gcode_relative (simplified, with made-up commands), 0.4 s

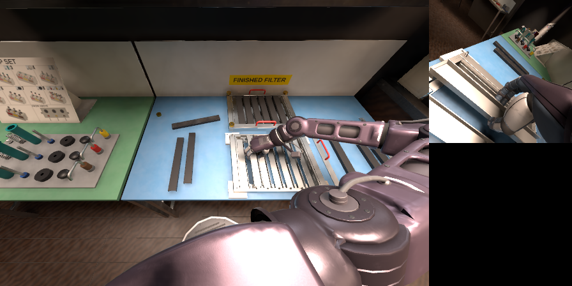R 328 -277 55, 1 4 -100, 35 94 4, 27, tips 13 19 104, 20 59 105, 6 59 105, -9 36 47, -18 35 43. Base. Head -20 56. Camera 116 -28 575, 53 -19 -83, -34 -94 0

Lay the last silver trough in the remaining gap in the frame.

G91 G1 X-0.6 Y-1.9 Z-4.2 A0.0 B0.0 C0.0 S12.3
